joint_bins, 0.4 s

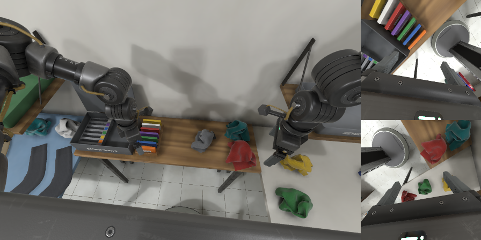R joints -58 146 41 137 -51 -1 112, 380 -270 302, 0 0 -100, 94 -34 0, 110. L joints 95 30 -120 122 -64 -11 120, 411 219 200, 0 0 -100, -85 -52 0, 110. Torso joints 893. Base. Head 6 54. Camera 122 7 779, 58 6 -81, 10 -99 0

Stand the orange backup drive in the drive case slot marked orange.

128 128 128 128 128 128 128 255 119 127 130 116 129 125 166 255 128 128 128 128 128 128
